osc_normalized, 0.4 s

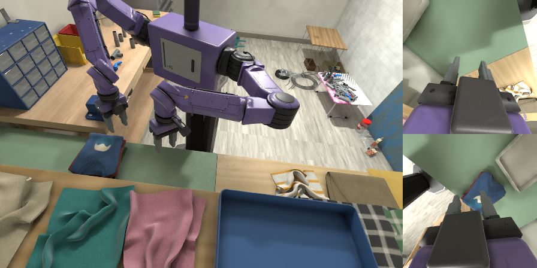R 472 -61 1080, 10 7 -99, 98 -18 9, 47. L 453 150 1082, 13 0 -99, -92 38 -13, 47. Base. Camera 794 460 1686, -58 -29 -76, -51 86 6

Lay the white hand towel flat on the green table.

[-0.008, 0.225, 0.009, 0.045, 0.012, -0.168, 0.00, -0.063, 0.282, 0.006, 0.021, -0.002, -0.145, 0.01, 0.000, 0.000, 0.000]
